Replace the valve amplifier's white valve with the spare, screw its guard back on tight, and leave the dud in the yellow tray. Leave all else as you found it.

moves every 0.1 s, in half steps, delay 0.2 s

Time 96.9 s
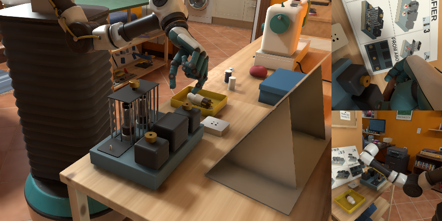C528 R512577424471579446591504458026t515518624i515574625m507544574r490540566l479538560e438564492

Rt500499501i500503501m500500501r500500501l500500501
hold
R499502502
R500518500t500499500
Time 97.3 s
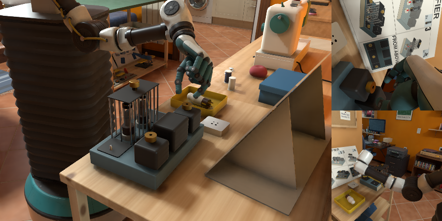C528 R514580426468574442587500451018t515523624i515569625m506544573r490540566l478539559e439564497

R497534497501500503500
R496538499
R497530501500500500500
R499514502
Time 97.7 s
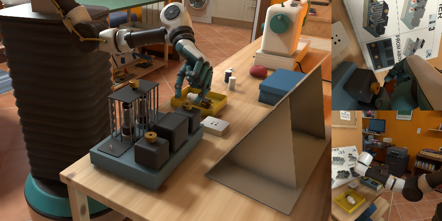C528 R514584426467574442587500451023t515521625i515573626m506544574r490541567l478539560e439565497

R499502502
hold
hold
Rt500506500i500494500
hold
